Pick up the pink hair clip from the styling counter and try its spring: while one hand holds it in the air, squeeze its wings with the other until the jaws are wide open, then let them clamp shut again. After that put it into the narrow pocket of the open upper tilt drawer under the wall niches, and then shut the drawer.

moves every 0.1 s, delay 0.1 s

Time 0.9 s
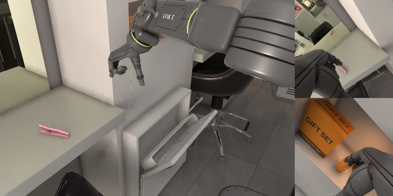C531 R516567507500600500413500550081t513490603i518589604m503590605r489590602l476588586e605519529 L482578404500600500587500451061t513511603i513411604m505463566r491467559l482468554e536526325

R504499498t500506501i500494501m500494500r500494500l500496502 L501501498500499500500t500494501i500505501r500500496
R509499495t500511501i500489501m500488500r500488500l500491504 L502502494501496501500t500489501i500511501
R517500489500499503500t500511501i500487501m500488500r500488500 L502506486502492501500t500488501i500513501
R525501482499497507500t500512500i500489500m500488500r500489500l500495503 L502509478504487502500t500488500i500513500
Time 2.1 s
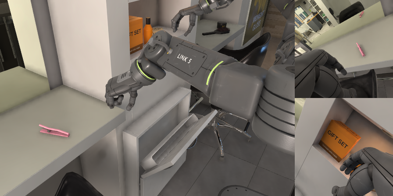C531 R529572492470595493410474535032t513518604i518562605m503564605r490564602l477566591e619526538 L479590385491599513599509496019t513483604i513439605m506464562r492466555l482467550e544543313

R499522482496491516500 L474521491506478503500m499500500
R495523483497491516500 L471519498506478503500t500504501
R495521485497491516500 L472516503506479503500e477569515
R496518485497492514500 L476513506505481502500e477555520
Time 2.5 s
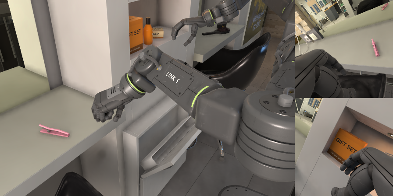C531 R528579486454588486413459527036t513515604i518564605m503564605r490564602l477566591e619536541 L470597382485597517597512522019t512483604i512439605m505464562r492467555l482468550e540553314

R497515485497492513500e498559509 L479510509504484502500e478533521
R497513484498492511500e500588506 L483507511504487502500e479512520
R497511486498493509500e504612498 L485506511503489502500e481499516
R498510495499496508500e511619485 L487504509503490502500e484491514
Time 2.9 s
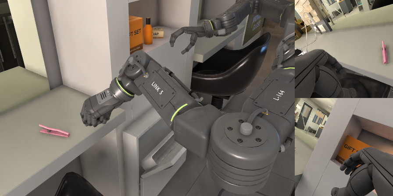C531 R526584480444580479417448520036t513515604i518564605m503564605r490564602l477566591e617553544 L462601385480596519591511540019t513483605i512439605m505464562r492467555l482468550e533567320

R499508496499497508500e513616471 L489503507502491502500e485488513
R500509500499498508500e516611457 L490503506502491502500e486487513
R500512498498498509500e519609439 L487504509503489502500e482483517
R498518497497497512500e524600428 L481506513504485502500e476478526
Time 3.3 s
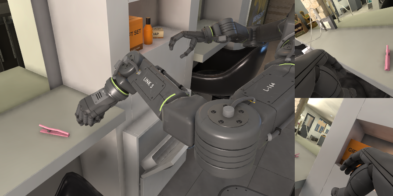C531 R525587478439575475421441517036t513515604i518564605m503564605r490564602l477566591e620590537 L458603388476595519586512550019t513483605i512439605m505464562r492467555l482468550e528564324

R497522493497495514500e528581428 L475507516505481502500e472475534
R497524490497494516500e529556441 L472508517506479503500e471475540
R497524487497493517500e527536457 L471508517506478503500e472478544
R498523484497492517500e523522471 L471508518506478503500e474483547
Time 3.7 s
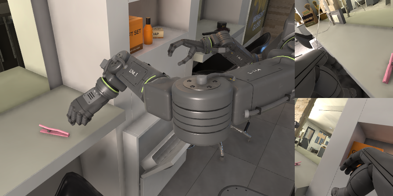C531 R523593475430564468429431514036t513515604i518564605m503564605r490564602l477566591e628618516 L449605393470593520573510567019t513483605i512439605m505464562r492467555l482468550e520557334

R498523483497491517500e519514479 L472508519506478503500e476488549
R499523482497491517500e514509485 L472509519506478504500e479494551
R499523482497491517500e509505491 L473511520506478504500e481499552
R499523482497491517500 L473512520506478503500e484503554
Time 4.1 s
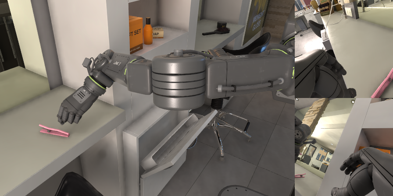C531 R522601469423549459443419510036t513515604i518564605m503564605r490564602l477566591e635624507 L439609399462591518554506584019t513483605i512439605m505464562r492467555l482468550e512552349

R498522482497491517500 L472514521506479503500e486506559
R498522483497491517500 L470516522506480503500e489509565
R499521483497491516500e486496507 L470518522505483503500e493516566
R499521483497492516500e483496506 L472517522
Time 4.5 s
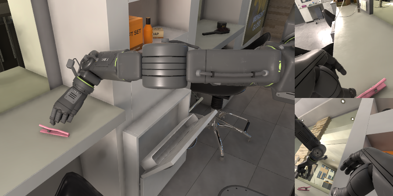C531 R521608462420532450459409508036t513515604i518564605m503564605r490564602l477566591e635624507 L428614406455588514532502595019t513483605i512439605m505464562r492467555l482468550e507553368

R500518485497493514500e482496504 L478515517
R501514488498494511500 L486512512
R501509492499496507500 L493508506
R501504495 L498504502500500500500
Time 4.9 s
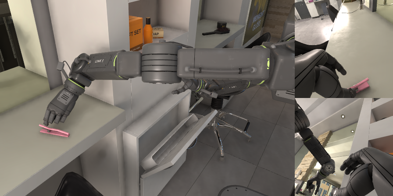C531 R520613457420519443472404508036t513515604i518564605m503564605r490564602l477566591e630623508 L421618411453588512525500597019t513483605i512439605m505464562r492467555l482468550e506559385

hold
R501500499500499500500
hold
hold
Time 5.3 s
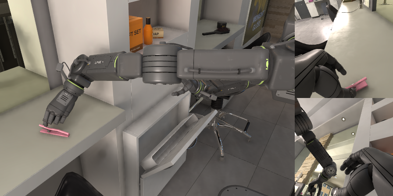C531 R521614456420517442474404507036t513515604i518564605m503564605r490564602l477566591e629623508 L420619412453588512525500597019t513483605i512439605m505464562r492467555l482468550e507561387

R501499500
hold
R501498500 L502498500
hold
R502498500
L502498499
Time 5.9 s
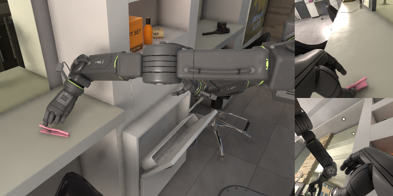C531 R521614457421517442474404507036t513515604i518564605m503564605r490564602l477566591e629623509 L420619412453588512525500597019t513483605i512439605m505464562r492467555l482468550e507561387

hold
R501499500
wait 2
L501500500
hold
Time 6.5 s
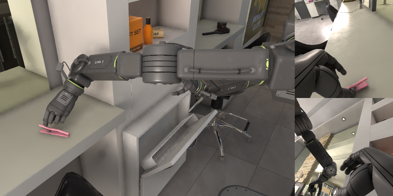C531 R521614457421517442474404507036t513515604i518564605m503564605r490564602l477566591e629623509 L420619412453588512525500597019t513483605i512439605m505464562r492467555l482468550e506561386

L500502500
L499503500
L498504500
L498504501
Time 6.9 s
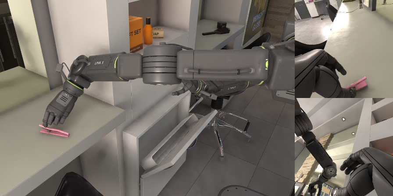C531 R521614457421517442474404507036t513515604i518564605m503564605r490564602l477566591e629623509 L420620412453588512525500597019t513483605i512439605m505464562r492467555l482468550e507561387

L498504501
L498505500500500501500
L499505500
L500505500
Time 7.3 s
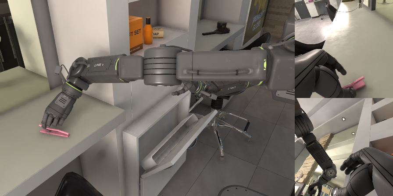C531 R521614457421517442474404507036t513515604i518564605m503564605r490564602l477566591e629623509 L419622412453588512525500597019t513483605i512439605m505464562r492467555l482468550e507564390

L501505500
L501506500
L501506499
L501506500
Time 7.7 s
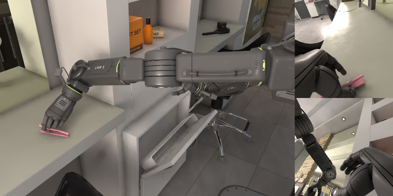C531 R521614457421517442474404507036t513515604i518564605m503564605r490564602l477566591e629623509 L418624412453587512525500597019t513483605i512439605m505464562r492467555l482468550e508566392

L502506500
L502506500
L502505499
L502505499
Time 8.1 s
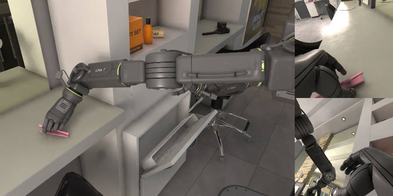C531 R521614457421517442474404507036t513515604i518564605m503564605r490564602l477566591e629623509 L418627412453587512525500597019t513483605i512439605m505464562r492467555l482468550e508568393

L502505499
L502506500
L502506500
L502506500
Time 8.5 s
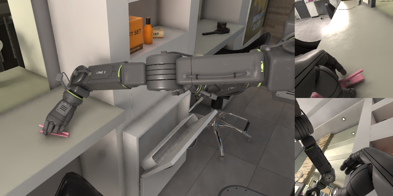C531 R521614457421517442474404507036t513515604i518564605m503564605r490564602l477566591e629623509 L418629412453587512525500597019t513483605i512439605m505464562r492467555l482468550e509569394

L502505499
L502499499
Lt499501500
L501498499t498501500
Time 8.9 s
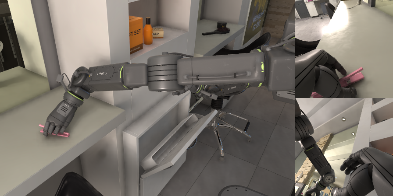C531 R521614457421517442474404507036t513515604i518564605m503564605r490564602l477566591e629623509 L418629412453587513525500597019t514482605i513439605m505464562r492467555l482468550e509571395

hold
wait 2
L502498499t499496500i500503500
Lt499494500i500504500
Li500504500
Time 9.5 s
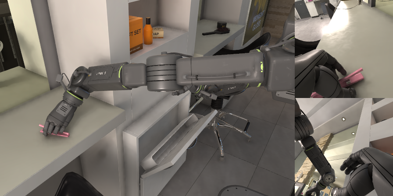C531 R521614457421517442474404507036t513515604i518564605m503564605r490564602l477566591e629623509 L418629412453587512525500597017t513481605i513440605m505464562r492467555l482468550e509570394

Lt500495500i500504500
Lt500495500i500504500
Li500505500
Lt500495500i500505500
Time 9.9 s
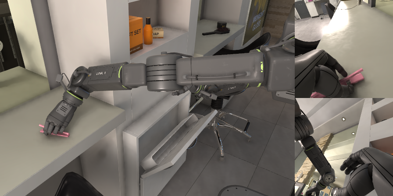C531 R521614457421517442474404507036t513515604i518564605m503564605r490564602l477566591e629623509 L418629412453587512525500597008t512475605i513445605m505464562r492467555l482468550e509570394

Lt500495500i500505500
Lt500495500i500505500
Lt500499500i500502500
Lt501495498i501505498r500499500
Lt501490496i502509496m500500498r500499498l500499498
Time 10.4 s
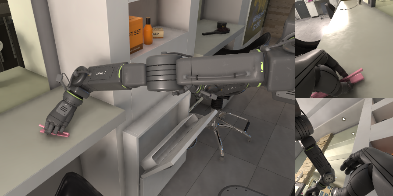C531 R521614457421517442474404507036t513515604i518564605m503564605r490564602l477566591e629623509 L418629412453587512525500597003t512471605i513449606m505464562r492467555l482468550e509570394

Lt501487495i502511495m500500497r500500497l501500498
Li501511496l501499498
L502498499t501489496m500500497r500500498l501499498
Li502511497r500500498
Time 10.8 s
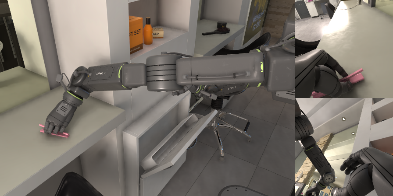C531 R521614457421517442474404507036t513515604i518564605m503564605r490564602l477566591e629623509 L418629412453587512525500597001t512470604i513450605m505463560r492466553l482467548e509570394

Lm500500497r500500498l500500498
hold
Lm500500497r500500498l500500498
hold
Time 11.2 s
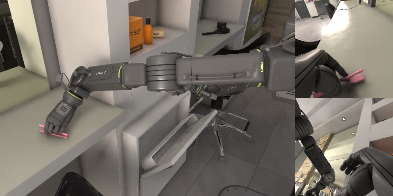C531 R521614457421517442474404507036t513515604i518564605m503564605r490564602l477566591e629623509 L418629412453587512525500597001t512470604i514450605m505463557r492466551l482466545e509570394

hold
L502497499m500499498r500499498l500499499
L502495500
L502490500
L504485500
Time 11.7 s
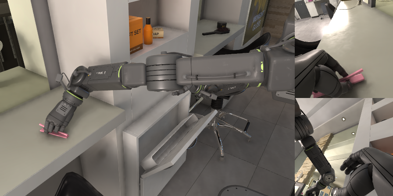C531 R521614457421517442474404507036t513515604i518564605m503564605r490564602l477566591e629623509 L418628412453587512525500597001t512470604i514450605m505462553r492466548l482465544e509569394

L507478501
L513473503500501499500
L523471507500505498500
L534472510501510497500
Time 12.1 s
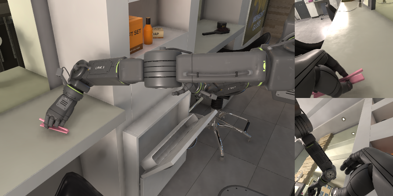C531 R521614457421517442474404507036t513515604i518564605m503564605r490564602l477566591e629623509 L419623412453587512526500597001t512470604i514450605m505462553r492466548l482465543e507564389

L544478513501515496500t502490497r500499499l500500499e499468453
L550484514502519496500e501474454
L553491515502522495500e503479459
L553496516502523494500
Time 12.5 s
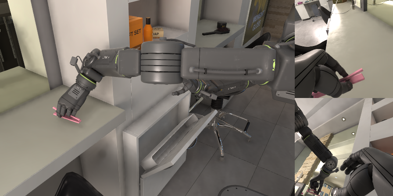C531 R521614457421517442474404507036t513515604i518564605m503564605r490564602l477566591e629623509 L432615416458589519539499592002t513470604i514450605m505462553r492465547l482465543e506554374

L553499516502523494500
L553500517502523494500
L553501517502523494500
L553500518502524494500
